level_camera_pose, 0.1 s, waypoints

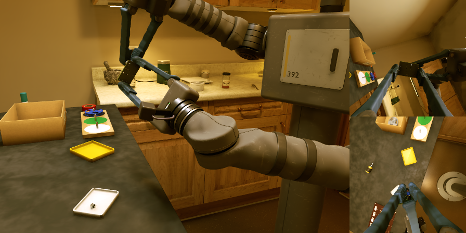R -103 61 626, -33 94 11, 68 15 72, 6. L -91 91 594, -66 -35 67, 52 -85 6, 48. Camera 345, 0 30 95, 100 -1 0
R474515406467594511568515572006 L477523398434465567552415506048

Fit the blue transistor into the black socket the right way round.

R474515407468594511567515572003 L477523399434465567552415506039
